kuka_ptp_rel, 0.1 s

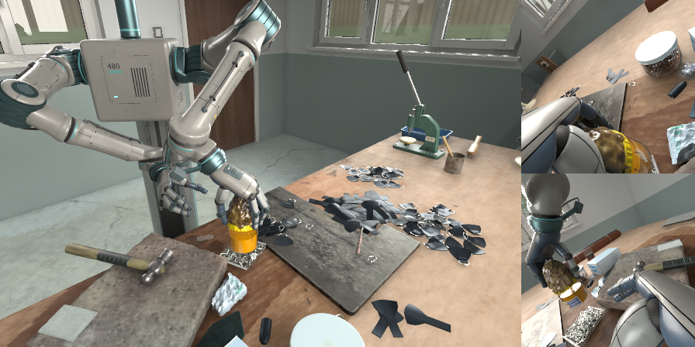R joints 84 0 49 113 -39 93 -12, 376 205 105, 24 88 -41, 97 -25 2, 93, tips 15 -8 122, 24 101 120, 6 102 123, -9 32 79, -18 32 70. L joints 126 40 28 103 55 88 -77, 530 334 139, -6 1 -100, -27 -96 0, 59, tips 18 -10 123, 23 -81 123, 5 -87 124, -12 -83 120, -27 -78 107. Torso joints 816. Camera 1090 354 527, -90 4 -44, 5 100 -1

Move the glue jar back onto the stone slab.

R: PTP_REL {A1 0.01, A2 -0.01, A3 -0.01, A4 0.04, A5 -0.03, A6 0.07, A7 -0.03}
L: PTP_REL {A1 -2.90, A2 -2.02, A3 1.15, A4 -6.86, A5 2.31, A6 -0.72, A7 -4.02}
L: GRIP(44.2)
